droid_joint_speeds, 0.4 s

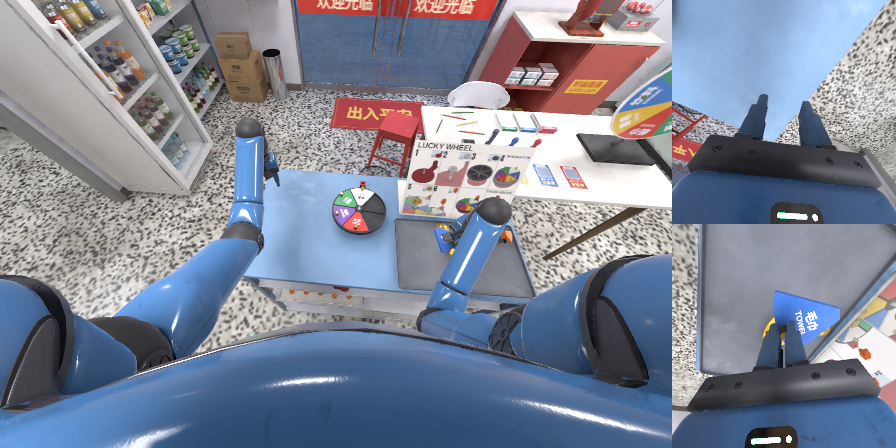R joints 31 6 115 -1 -115 30, 412 -421 116, 9 -7 -99, 88 48 5, 10. L joints 1 40 71 0 -111 12, 653 223 164, 0 0 -100, -23 97 0, 44. Torso joints 750. Base. Camera 97 -3 809, 50 -2 -87, -3 -100 0

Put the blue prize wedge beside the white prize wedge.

[-0.59, 0.30, -0.40, 0.01, 0.00, -0.50, 1.00, 0.00, 0.00, 0.00, 0.00, 0.00, 0.00, 0.53, 0.000, 0.000, 0.000, 0.000]
